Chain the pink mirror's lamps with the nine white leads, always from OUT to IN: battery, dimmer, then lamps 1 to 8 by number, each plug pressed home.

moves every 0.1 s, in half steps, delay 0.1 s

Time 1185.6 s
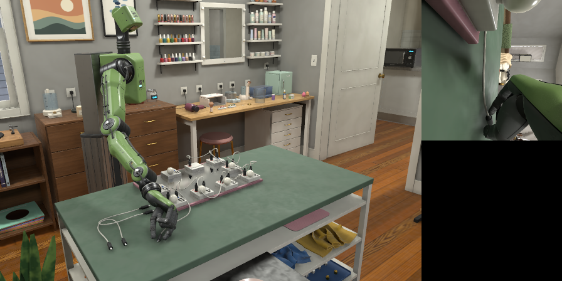C517 R457640471483558420596493474009t512529624i515564626m506543574r490540566e403584569

Ri501494500
Rt503506500i501493500
Rt503506500i501492500
Rt502506500i501491499
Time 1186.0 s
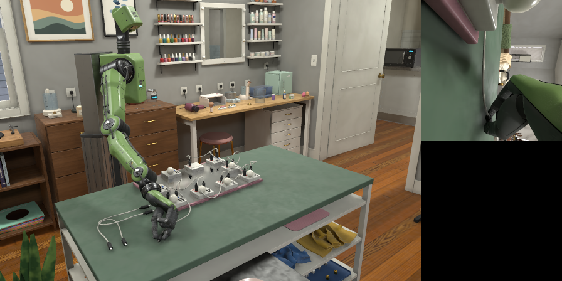C517 R457640471484558420596492475002t513534625i515560627m506543574r490540566e403584569

Rt502503499i501493498
Rt503508497i502489496m500500499r500500499
Rt504512495i503485494m500500497r500500497
Rt503514496i503484494
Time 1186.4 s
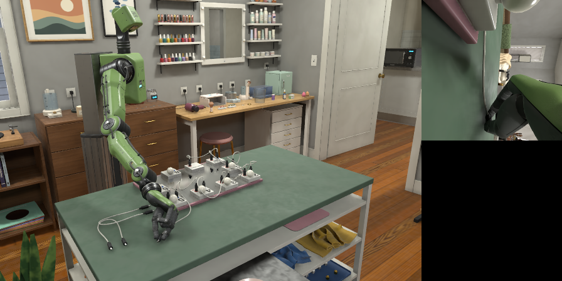C517 R458640471484558420596492475000t513536624i516558627m506543573r490540565e403584569

R496506501t503513496i503483494m500500497r500500497
Rm500500497r500500497
Rm500500497r500500497
hold
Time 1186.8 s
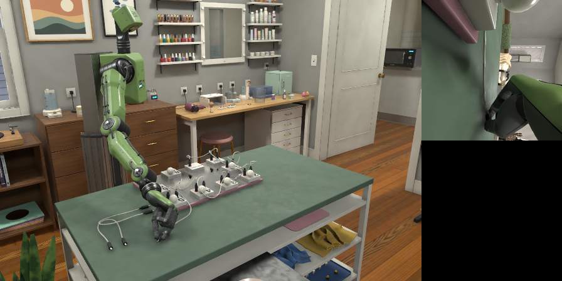C517 R457640471484558420596492475000t513537624i516558626m506544569r490540561e403584569

Rm500500497r500501497
hold
hold
Rt502512496m500500497r500501498
hold
